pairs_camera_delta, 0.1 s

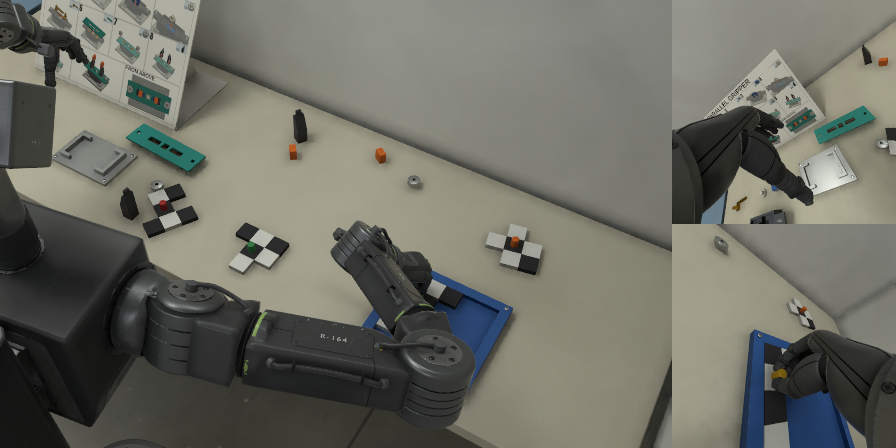R 125 114 1333, 5 68 73, 88 -38 29, 6, tips 12 31 104, 20 49 105, 5 49 105, -8 36 47, -18 35 43. L -482 -267 1361, 0 66 75, -37 70 -61, 81, tips 13 10 103, 18 -89 104, 3 -90 105, -11 -90 102, -24 -88 86. Base. Camera 1110, 0 -66 -75

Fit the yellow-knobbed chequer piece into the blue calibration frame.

R: position x=+0 y=+1 z=+1 grip=+3 thumb thumb_x=+0 thumb_y=-2 thumb_z=+0 index index_x=+0 index_y=+2 index_z=+0 middle middle_x=+1 middle_y=+2 middle_z=+0 ring ring_x=+0 ring_y=-1 ring_z=+0 little little_x=+0 little_y=+0 little_z=+0 | L: position x=+0 y=+0 z=+0 rotation rx=+0.0 ry=+0.0 rz=+0.0
